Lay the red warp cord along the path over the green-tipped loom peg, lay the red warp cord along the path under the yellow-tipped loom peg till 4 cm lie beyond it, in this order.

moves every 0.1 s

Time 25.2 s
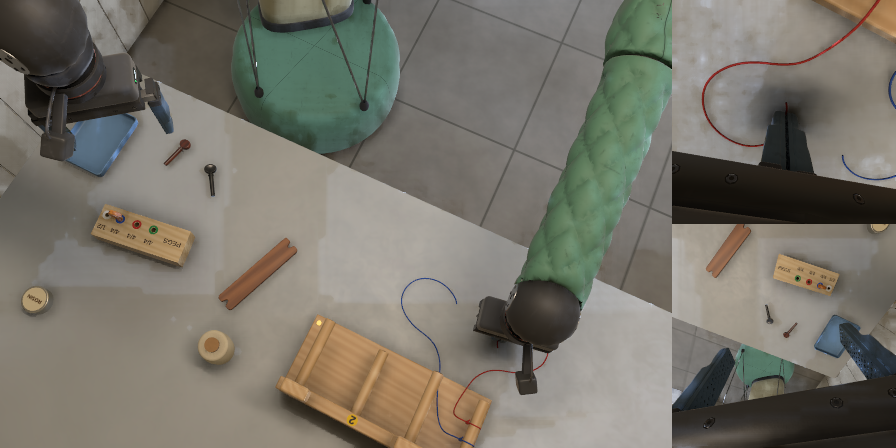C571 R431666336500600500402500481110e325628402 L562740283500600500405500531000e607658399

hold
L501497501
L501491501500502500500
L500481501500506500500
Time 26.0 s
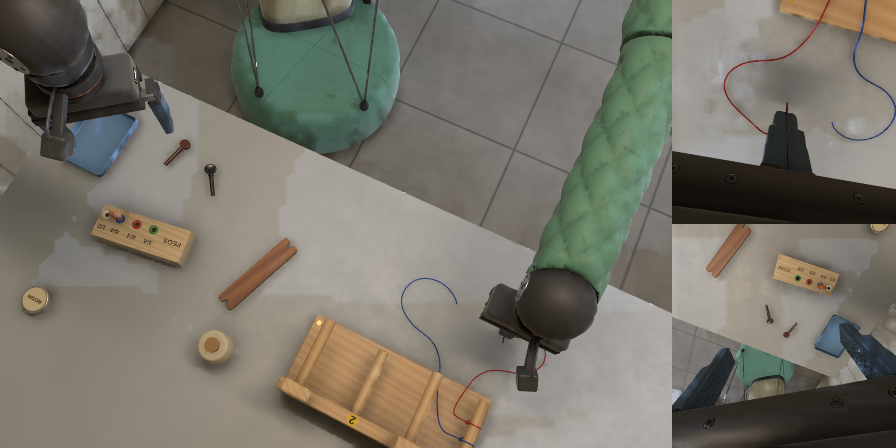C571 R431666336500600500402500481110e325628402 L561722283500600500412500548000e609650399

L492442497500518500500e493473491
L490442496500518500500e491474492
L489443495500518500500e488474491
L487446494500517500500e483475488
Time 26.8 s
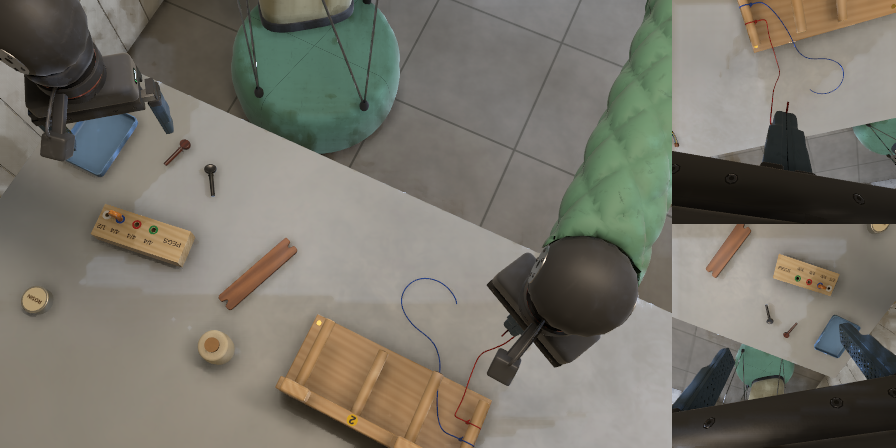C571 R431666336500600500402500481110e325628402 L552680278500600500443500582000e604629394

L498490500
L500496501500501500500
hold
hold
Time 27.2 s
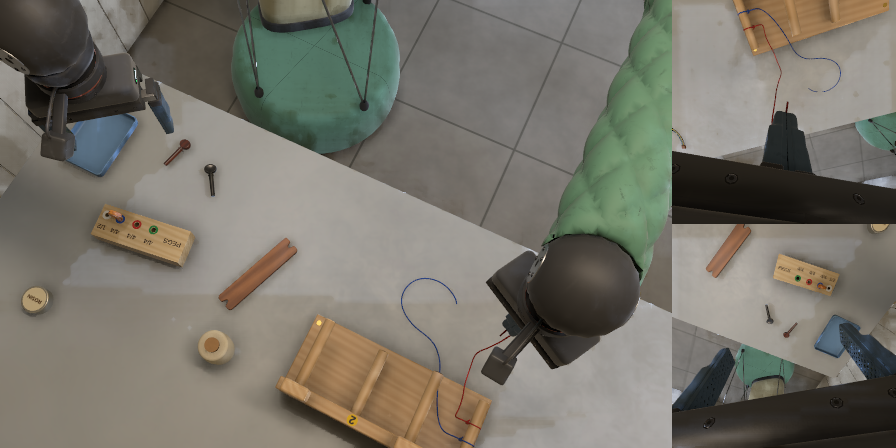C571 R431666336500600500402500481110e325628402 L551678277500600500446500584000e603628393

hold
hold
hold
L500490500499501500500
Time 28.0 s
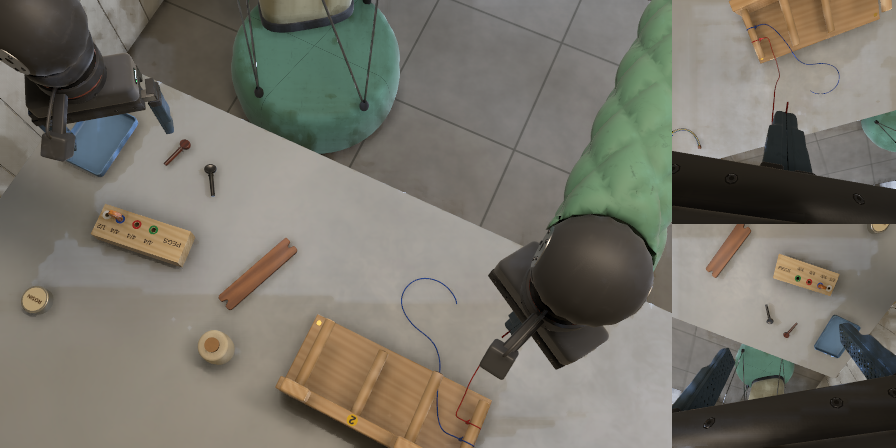C571 R431666336500600500402500481110e325628402 L548665275500600493450506587000e602621393

L481448484490509499500e479476492
L475454480490511499500
L470461475490513498500
L463473469489515498500
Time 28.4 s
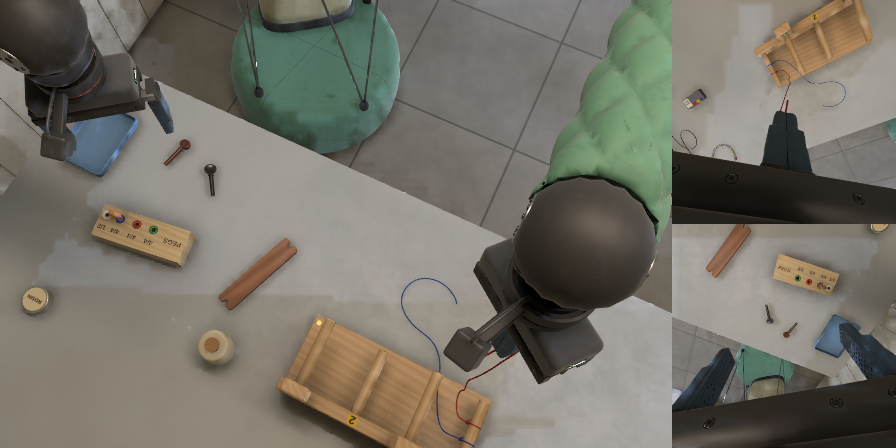C571 R431666336500600500402500481110e325628402 L537646266499598479465519592000e593612390

L460486465489515497500
L458494465491515497500e441498482
L454496468493516497500e434498483
L453501482495516497500e444502486
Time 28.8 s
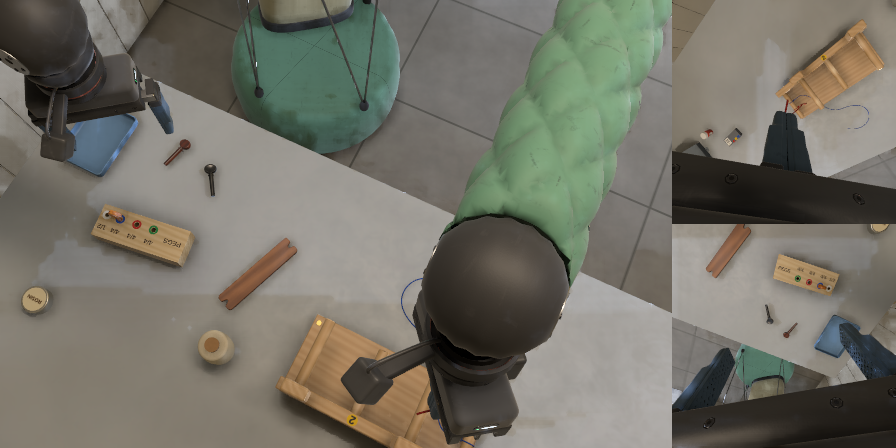C571 R431666336500600500402500481110e325628402 L520642252497595468487531594000e572609384

L451509496498516497500e454508491
L453518510500515497500e470512493
L453525519502514497500e479515496
L456531524502513497500
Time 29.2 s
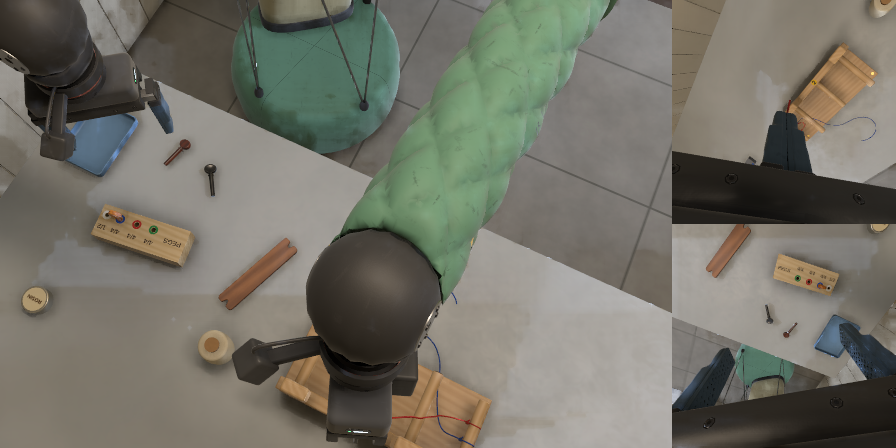C571 R431666336500600500402500481110e325628402 L499649254494595469509531594000e562612382

L458534525503512497500
L462537524504510497500
L463540523504509498500
L467544522504509498500e483524498
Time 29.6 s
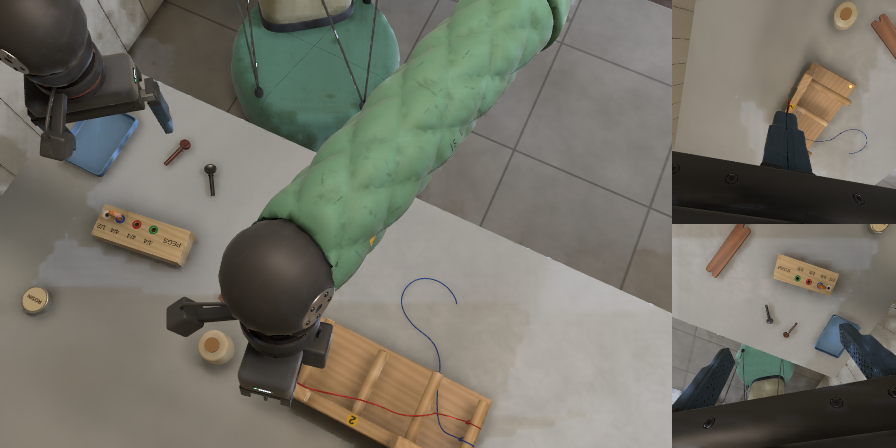C571 R431666336500600500402500481110e325628402 L482665263494597474525526593000e558621381

L471543523504508498500e484522498
L476541527504508498500e490521498
L483534531505507498500
L499525536505506498500
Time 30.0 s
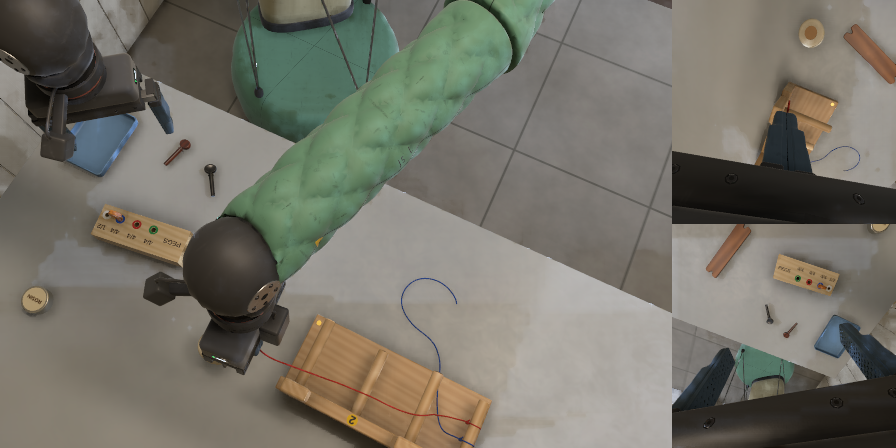C571 R431666336500600500402500481110e325628401 L472682274495598481536520591000e558628381

L515517541504506497500
L531511544503505496500
L538509544502505495500e548502511
L544510539502504495500e547502513
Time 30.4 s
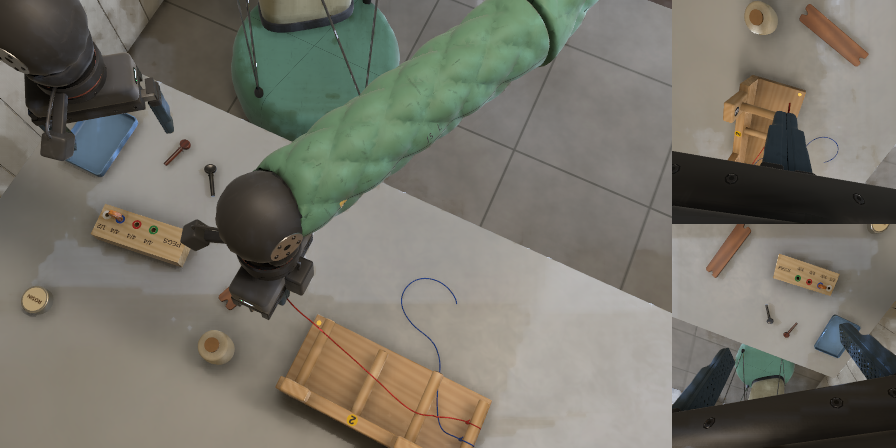C571 R431666336500600500402500481110e325628401 L482688291499599485544514589000e577631384

L547512534502504495500e544504514
L550518526501505494500e541505515
L551526520501507493500e535507514
L547530514500506492500
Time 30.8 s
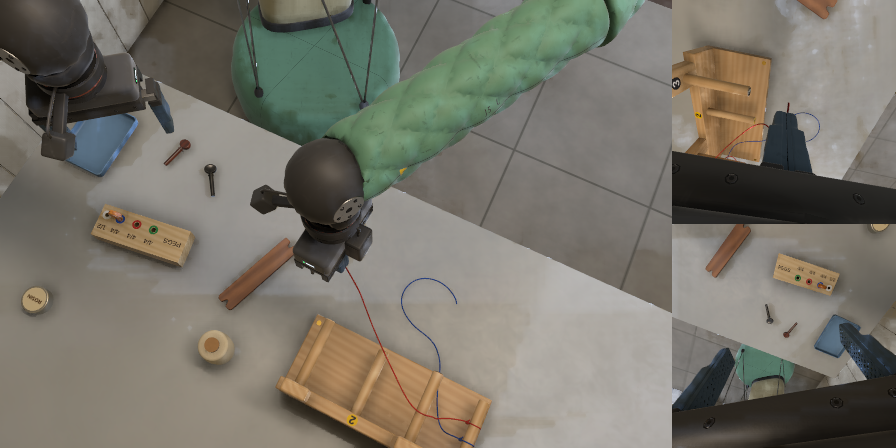C571 R431666336500600500402500481110e325629402 L502697302507599485552509585000e595632390

L542535512498505492500
R500499502 L527543510497503492500
L513547506496501492500
L500550503495499492500e485519495
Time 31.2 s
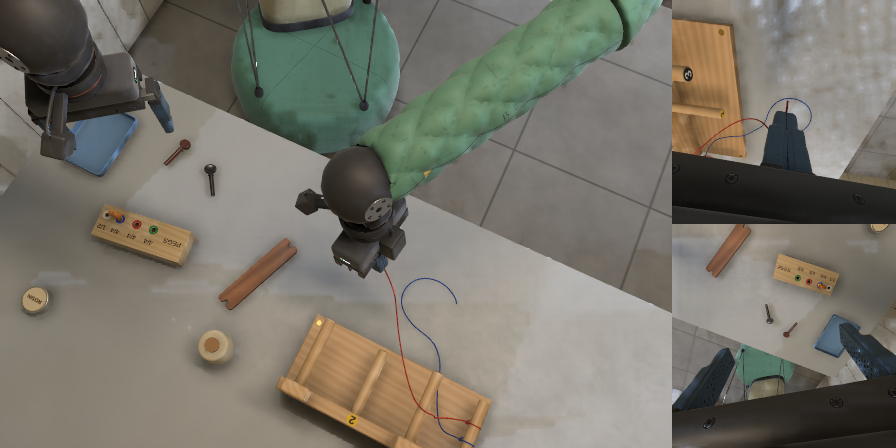C571 R431666336500600500402500481110e325629402 L514714305517597481557506582000e602638393

L495549502495498493500
L495538501496497494500
L496526500497498496500
L497511500
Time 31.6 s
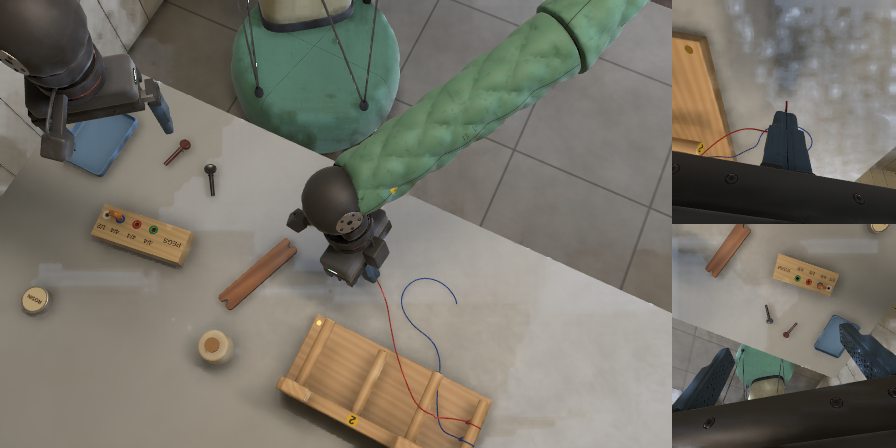C571 R431666336500600500402500481110e325628402 L512730305526594476555506583000e595645391

hold
R502498501
R502499501
R501499501 L501499501
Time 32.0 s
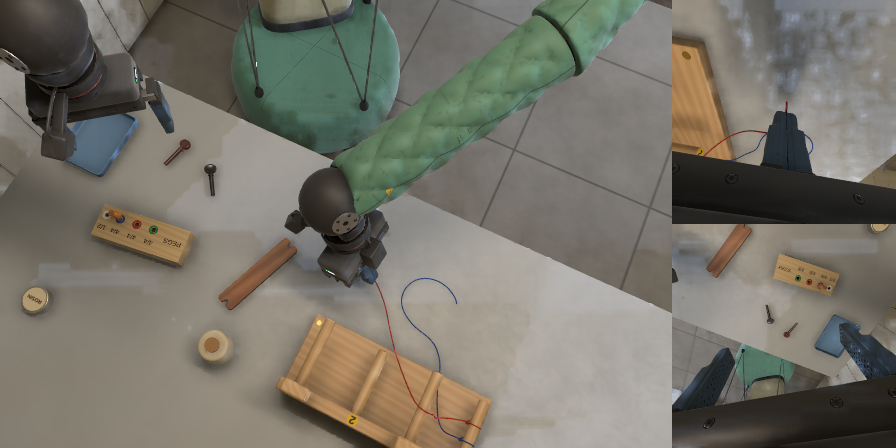C571 R431666336500600500402500481110e325628401 L511731305526593476555506583000e595645391

hold
L496500501499499499500
L487501500497498498500
L473502496496496498500
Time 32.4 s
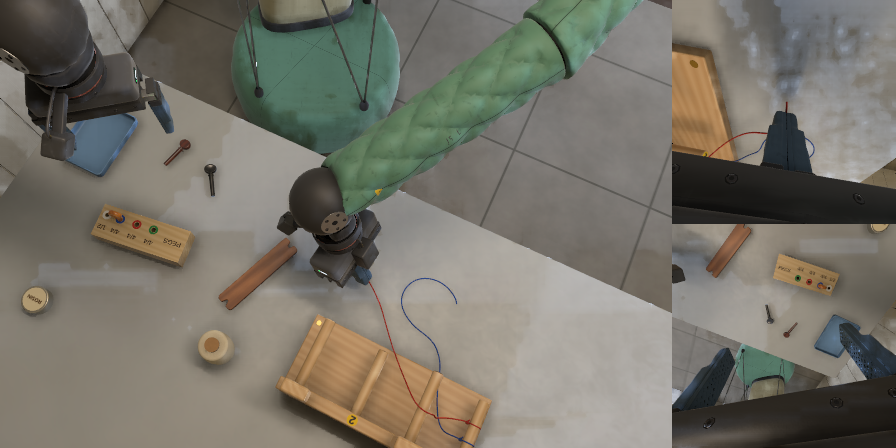C571 R431666336500600500402500481110e325628402 L507732305528592474553508584000e592646390

R500499501 L461503489495494500500e456508485
L455503480494493502500
L456502469495493505500
L461502463496494508500
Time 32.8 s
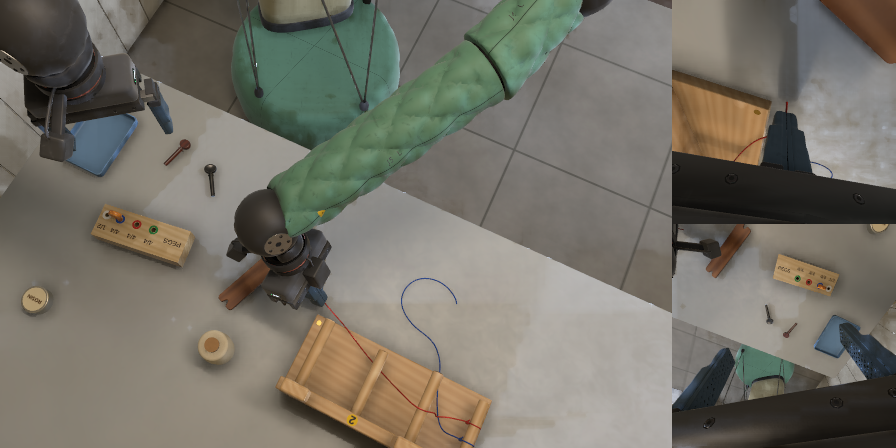C571 R431666336500600500402500481110e325628401 L489734295527592471544515589000e574649385

L466502462496495509500
R501499502 L472503465497496508500
L476505468498496507500e454511496
L482507473498497505500
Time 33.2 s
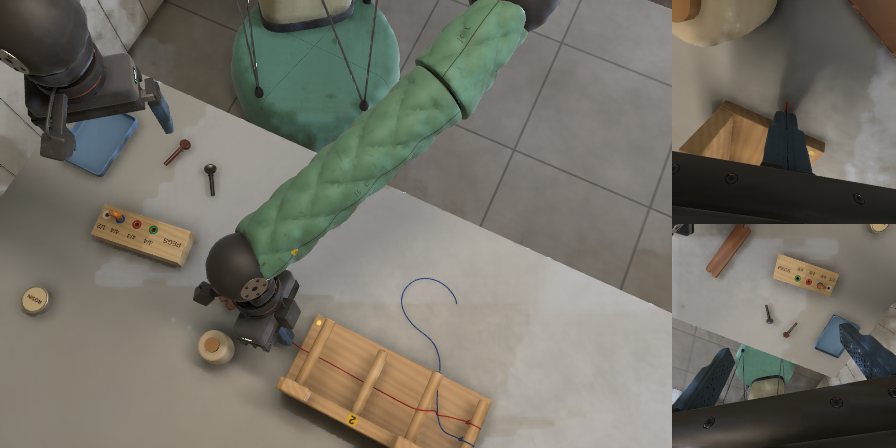C571 R431666336500600500402500481110e325628401 L477736280519593470536522591000e556654383

L487506479498498504500
L493504486499499503500
hold
hold
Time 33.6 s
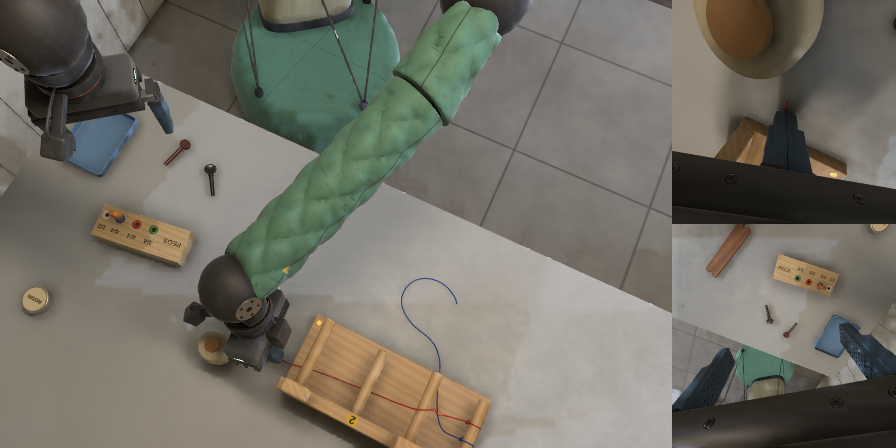C571 R431666336500600500402500481110e325628401 L474738275517594470534523591000e548657383

hold
hold
L500499501
hold
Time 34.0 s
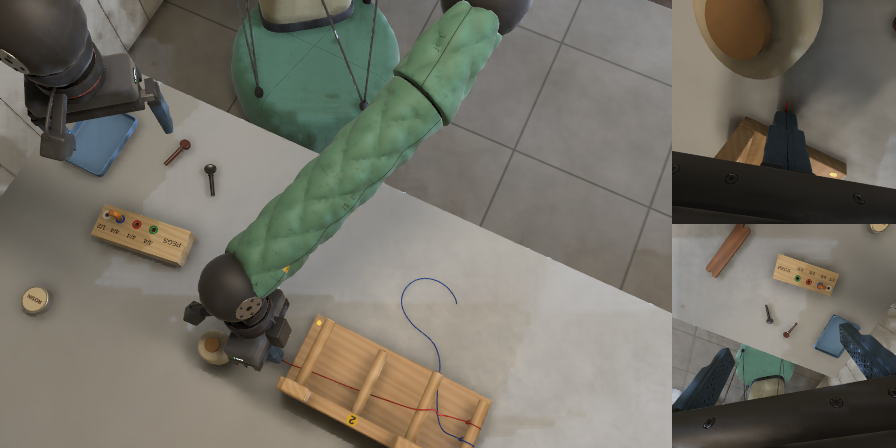C571 R431666336500600500402500481110e325628401 L474738275517594469534524591000e548657383

hold
hold
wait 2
L501498501499500500524
hold
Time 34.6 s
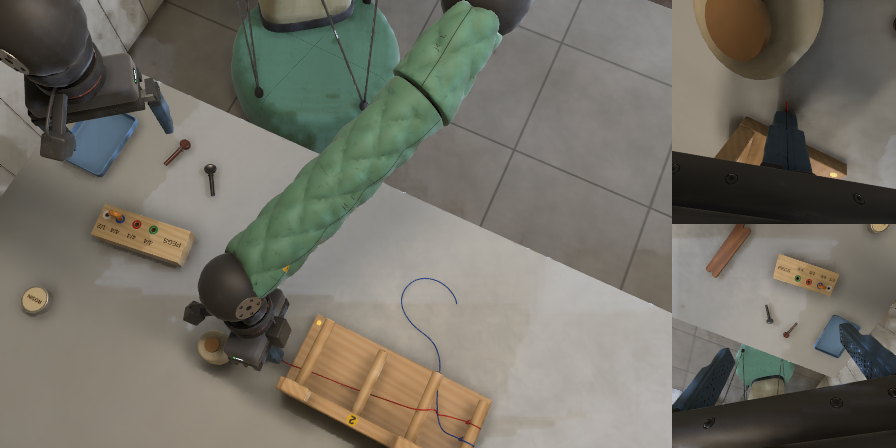C571 R431666336500600500402500481110e325628401 L474738275517594469534524591003e548657383

hold
hold
L500496502
L500488504500501501500
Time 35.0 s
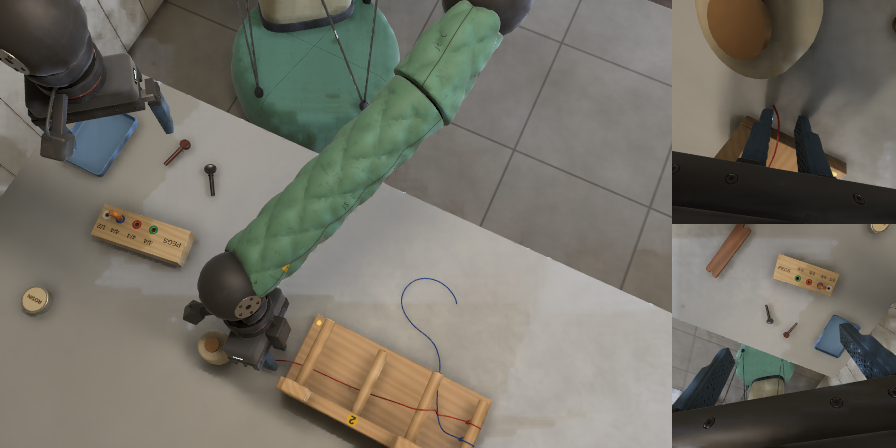C571 R431666336500600500402500481110e325628401 L474737275517594469534524591024e548656383

L499476508501501501512
L499462513502501502500
L499452518503501502526e515479497
L502448524505501503500e521475498
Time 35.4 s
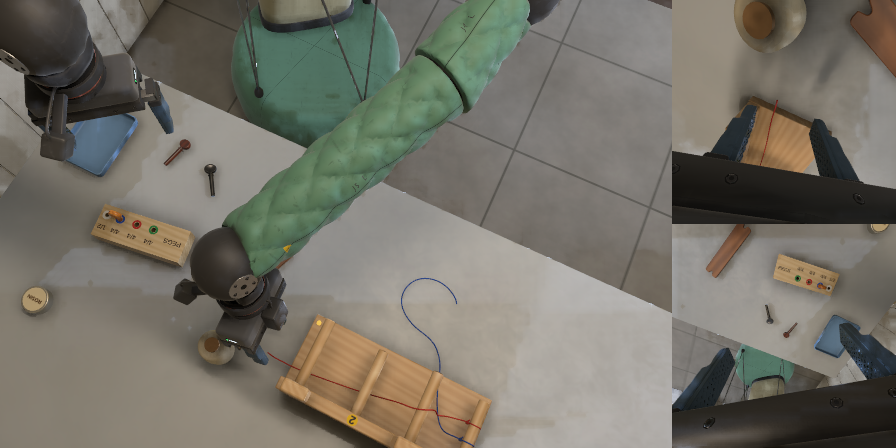C571 R431666336500600500402500481110e325628401 L473721281514595471535522591062e556650382

L505449529507500504530e523477499
L509451534508499504500
L512456539509499504521
L516464541509499504500
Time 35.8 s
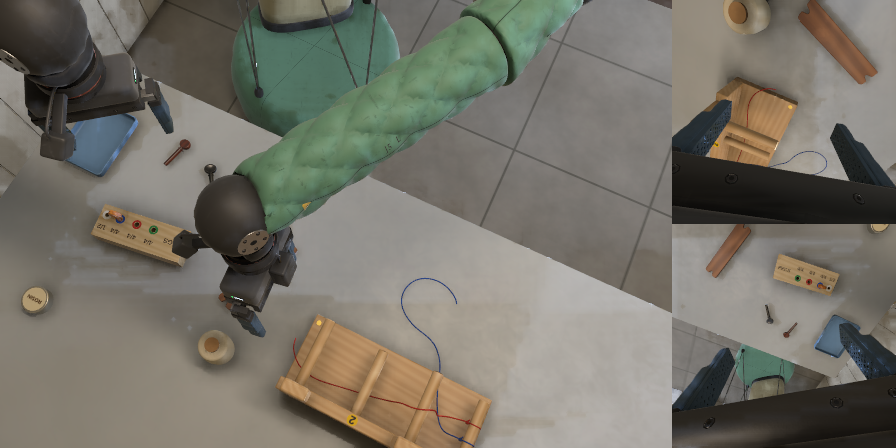C571 R431666336500600500402500481110e325628401 L477702295509598482534514593103e569641383

L517472539508499503506
L514482532507500502500
L509490521505500501500e511497503
L504496510
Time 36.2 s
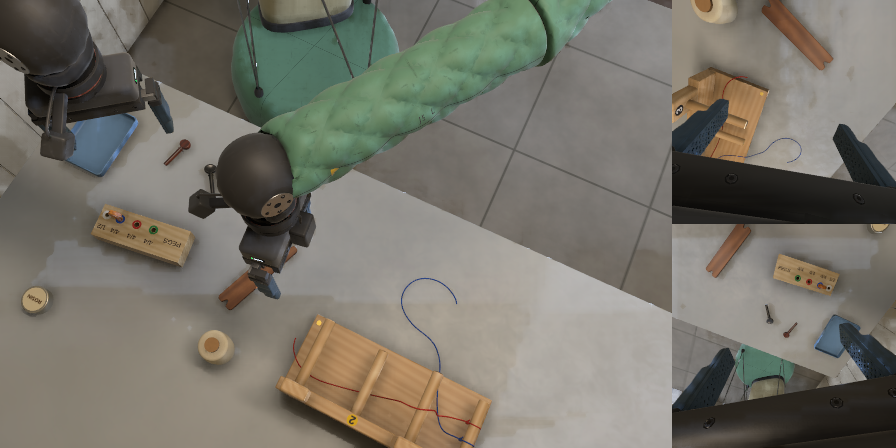C571 R431666336500600500402500481110e325628402 L482696306506599489533508594110e581638386

hold
L501499502
hold
hold
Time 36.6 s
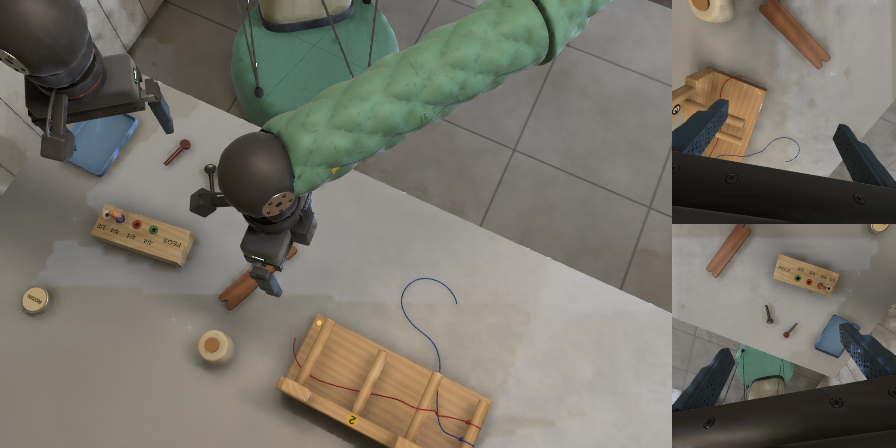C571 R431666336500600500402500481110e325628401 L482696306506599490533508594110e581638386

hold
hold
hold
hold
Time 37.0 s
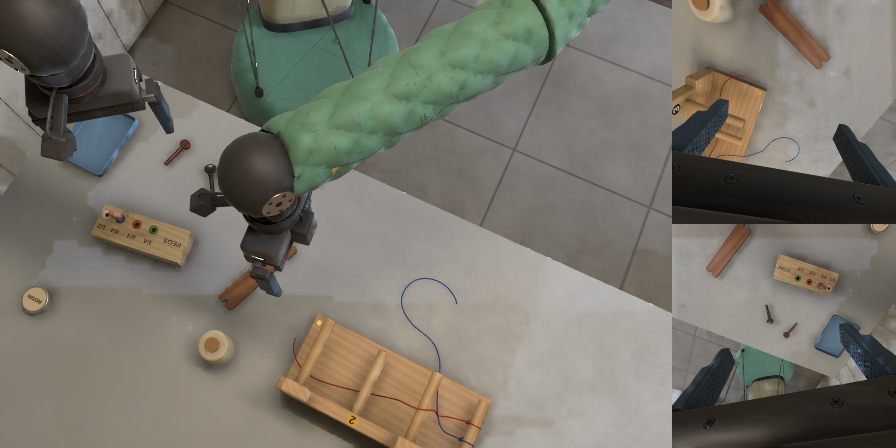C571 R431666336500600500402500481110e325628401 L482696306506599490533507594110e581638386

hold
hold
hold
hold
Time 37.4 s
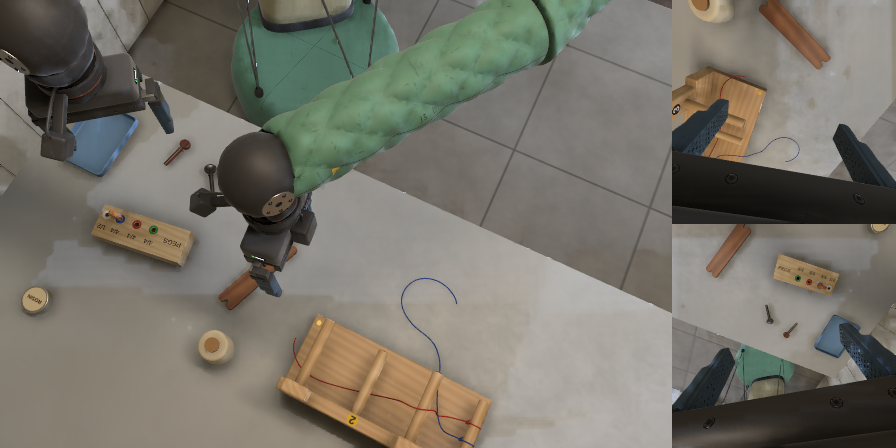C571 R431666336500600500402500481110e325628401 L482696306506599490533507594110e581638386

done
